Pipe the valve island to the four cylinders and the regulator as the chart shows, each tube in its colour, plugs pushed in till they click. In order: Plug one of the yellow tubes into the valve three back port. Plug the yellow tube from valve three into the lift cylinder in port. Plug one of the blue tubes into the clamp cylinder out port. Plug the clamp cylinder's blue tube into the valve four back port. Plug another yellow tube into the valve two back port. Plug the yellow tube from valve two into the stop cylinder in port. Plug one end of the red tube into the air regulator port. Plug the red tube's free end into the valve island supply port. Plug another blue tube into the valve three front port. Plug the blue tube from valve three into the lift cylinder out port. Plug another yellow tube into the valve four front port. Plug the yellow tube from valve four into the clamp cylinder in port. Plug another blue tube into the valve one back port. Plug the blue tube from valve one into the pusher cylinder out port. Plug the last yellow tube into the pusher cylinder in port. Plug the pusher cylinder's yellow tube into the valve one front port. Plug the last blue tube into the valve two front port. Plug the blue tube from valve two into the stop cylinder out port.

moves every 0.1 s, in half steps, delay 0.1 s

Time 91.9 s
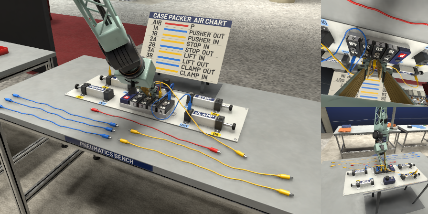C530 R493623500523571567405500532021e426465398

R490472475
R487456461
R485452454499498501500
R488450448496494504500
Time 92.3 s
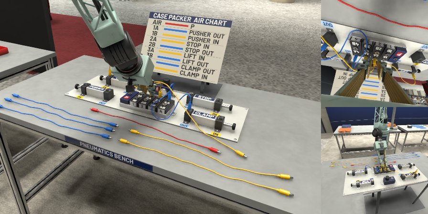C530 R491616494523571567405500533021e423457392

R495448446493488507500
R505460447490486507500
R516468447490484507500
R528478449490482507500
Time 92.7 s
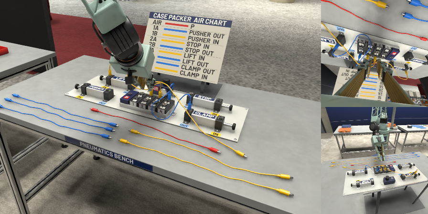C530 R491606483516574565403498526021e423448382

R538490450489482509500
R548498454488480508500
R556506457486478503500
R565510456485476502500
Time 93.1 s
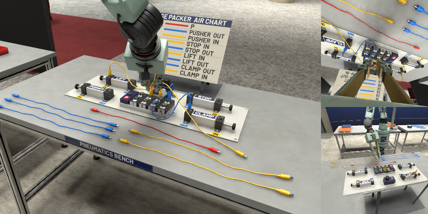C530 R500604473504580560401496512021e431451375

R568510459482474499500
R569512457477474495500
R565510462476474491500
R561510466474476487500
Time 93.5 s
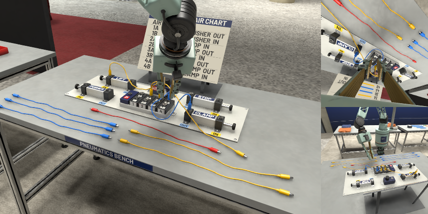C530 R514606463494588548400497493021e440461374

R555510472474478484500
R550508475472480483500
R546506477471480481500
R543506480469482480500
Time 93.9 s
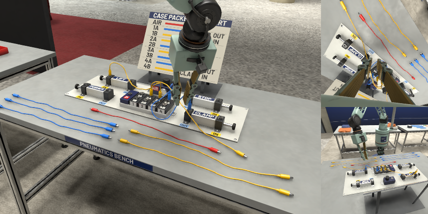C530 R526608456496595530403504475021e443468378

R539504481469484480500
R536504484469484480500
R535506486468484479500
R533506484468484479500
